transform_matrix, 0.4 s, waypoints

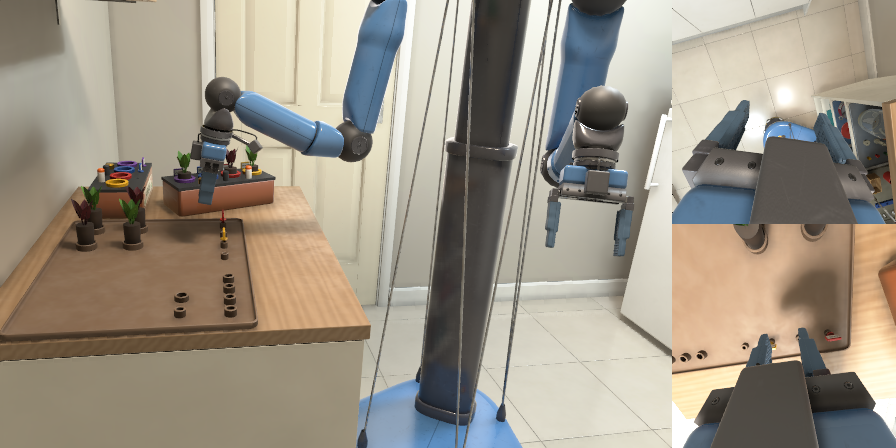R 364 -504 116, 11 -15 -98, -81 -59 0, 40. L 410 273 177, 37 7 -93, 17 -98 -1, 94. Base. Camera 1378 248 495, -87 -37 -33, -41 91 5
right matrix: 0.577 -0.810 0.105 0.364 -0.797 -0.586 -0.146 -0.504 0.180 0.001 -0.984 0.116; gripper: 0.040
left matrix: 0.914 0.173 0.367 0.410 0.158 -0.985 0.070 0.273 0.374 -0.006 -0.927 0.177; gripper: 0.094
base: 0.000 0.000 0.000

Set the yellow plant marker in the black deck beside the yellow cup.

right matrix: 0.577 -0.810 0.107 0.372 -0.797 -0.587 -0.141 -0.449 0.177 -0.004 -0.984 0.083
left matrix: 0.914 0.172 0.368 0.410 0.158 -0.985 0.069 0.273 0.374 -0.006 -0.927 0.177
